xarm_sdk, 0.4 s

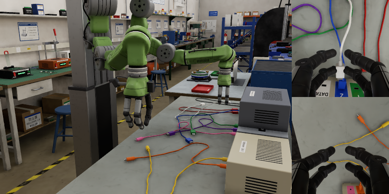R 359 -438 191, 0 -1 -100, 0 100 -1, 18, tips 18 -17 147, 18 17 147, -18 17 147, -18 -17 147. L 512 278 91, 0 2 -100, -13 99 2, 14, tips 18 15 147, 18 -15 147, -18 -13 145, -18 14 145. Base. Camera 723 -1170 487, -40 88 -25, 91 41 -2
right.set_servo_cartesian([359.2, -438.1, 190.9, -179.7, -0.1, -179.8])
right.set_gripper_position(121)
right.move_thumb(18.3, -16.8, 146.7)
right.move_index(18.4, 17.1, 146.6)
right.move_middle(-18.4, 17.0, 146.8)
right.move_ring(-18.4, -16.7, 146.7)
left.set_servo_cartesian([511.6, 278.0, 91.3, 178.9, 0.1, -172.5])
left.set_gripper_position(93)
left.move_thumb(18.4, 14.5, 146.7)
left.move_index(18.4, -15.3, 146.7)
left.move_middle(-18.4, -13.4, 145.0)
left.move_ring(-18.4, 13.7, 145.0)
base.move(0.0, 0.0, 0.0)

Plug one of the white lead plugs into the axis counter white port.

right.set_servo_cartesian([359.2, -438.4, 190.6, -179.7, -0.1, -179.8])
right.set_gripper_position(120)
right.move_thumb(18.7, -17.4, 147.1)
right.move_index(18.4, 17.7, 146.8)
right.move_middle(-18.4, 16.7, 146.7)
right.move_ring(-18.4, -16.6, 146.7)
left.set_servo_cartesian([556.3, 242.7, 58.6, 179.2, 0.4, -180.5])
left.set_gripper_position(90)
left.move_thumb(18.3, 14.4, 146.7)
left.move_index(18.4, -14.9, 146.5)
left.move_middle(-18.4, 26.4, 118.4)
left.move_ring(-18.4, -26.4, 118.3)
base.move(-0.1, 0.1, 0.0)
